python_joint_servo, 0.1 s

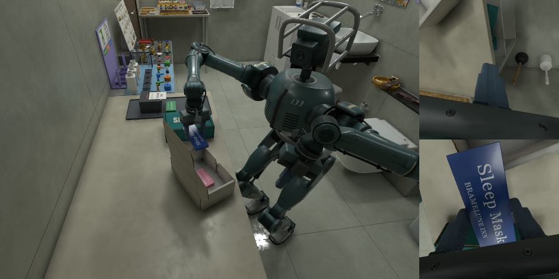R joints 117 36 -108 101 -68 85 -23, 450 -145 909, 0 0 -100, 99 -13 -1, 57. L joints 136 71 -109 125 -76 84 -83, 392 262 979, 34 -13 -93, -63 70 -33, 0. Torso joints 247. Base. Camera 822 517 1525, -43 -63 -65, -84 54 2
right.servo_j([2.049, 0.630, -1.892, 1.757, -1.194, 1.478, -0.395])
right.gripper.move(0.057)
left.servo_j([2.369, 1.244, -1.900, 2.187, -1.318, 1.464, -1.447])
left.gripper.move(0.000)
torso.move(0.247)
base.move(0.000, 0.000, 0.000)

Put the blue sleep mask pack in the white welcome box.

right.servo_j([2.020, 0.466, -1.881, 1.614, -1.166, 1.456, -0.422])
right.gripper.move(0.054)
left.servo_j([2.368, 1.245, -1.901, 2.186, -1.318, 1.463, -1.448])
left.gripper.move(0.004)
